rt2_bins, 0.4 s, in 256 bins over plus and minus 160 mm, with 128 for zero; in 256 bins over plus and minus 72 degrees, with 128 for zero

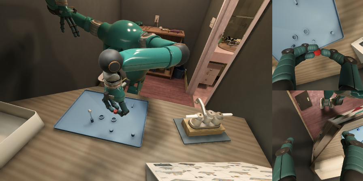R 291 -241 310, 0 1 -100, 0 100 1, 126, tips 0 -75 146, 12 74 147, -12 74 147. L 525 356 145, -5 1 -100, 12 99 0, 9, tips 0 16 129, 12 -6 130, -12 -15 131. Base. Camera 783 594 545, -67 -39 -63, -55 83 7

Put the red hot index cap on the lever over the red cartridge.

0 128 128 128 128 128 128 0 128 128 128 128 128 128 128 128 128 81 190 134 128 128 113 255 128 128 128 128 128 128 128 128 128 128 128 128
